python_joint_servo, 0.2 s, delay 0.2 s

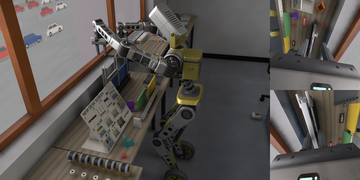R joints 109 32 -101 64 -75 96 -59, 554 -229 316, 0 0 -100, -100 -1 0, 19. L joints 114 11 -88 42 -78 112 -57, 553 132 430, -1 -1 -100, 100 0 -1, 42. Torso joints 376. Base. Camera -236 1588 1055, 31 -81 -50, -94 -33 -4
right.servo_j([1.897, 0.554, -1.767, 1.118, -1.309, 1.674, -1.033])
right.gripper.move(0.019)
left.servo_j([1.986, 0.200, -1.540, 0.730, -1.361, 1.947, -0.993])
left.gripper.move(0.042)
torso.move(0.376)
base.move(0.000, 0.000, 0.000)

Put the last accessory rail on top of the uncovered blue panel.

right.servo_j([1.859, 0.570, -1.774, 1.150, -1.327, 1.630, -1.020])
right.gripper.move(0.000)
